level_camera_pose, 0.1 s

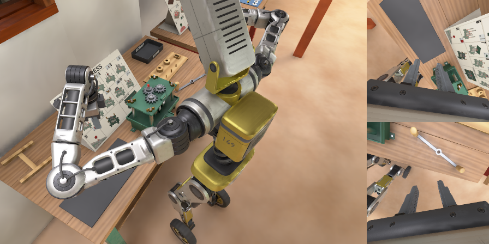R 147 722 1002, 0 100 0, -1 0 100, 42. L -273 669 512, 0 100 1, -29 0 96, 34. Base. Camera 975, 4 79 61, 100 -5 0
R537681500500600500499500600042 L432667378500600501471500596034 B500500500

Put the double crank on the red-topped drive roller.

R534687504500600501483499599042
